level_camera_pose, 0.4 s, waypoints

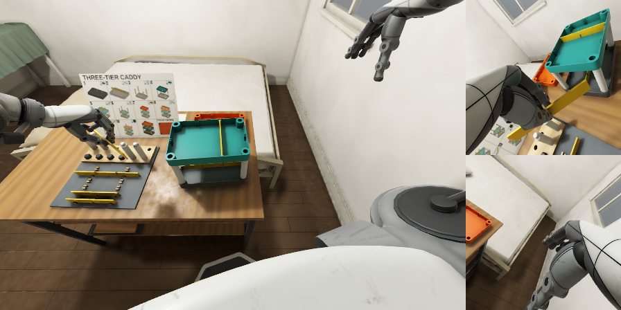R 323 182 433, 0 100 0, 1 0 100, 104, tips 9 -10 133, 25 112 135, 6 113 135, -11 113 131. L -388 373 350, 6 100 8, -63 10 -77, 0, tips 17 -44 134, 25 -59 135, 7 -58 135, -11 -37 70. Base. Head -17 52. Camera 626, 0 79 62, 100 0 0
R581545358500600500501500600104t500500500i500500500m500500500r500500500 L403593338506600508437510423000t500500500i500500500m500500500r500500500 B500500500 E500500

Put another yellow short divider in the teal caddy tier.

R581546358500600500501500600104 L442583348509600504407510464000t503478491i498509496m499510495
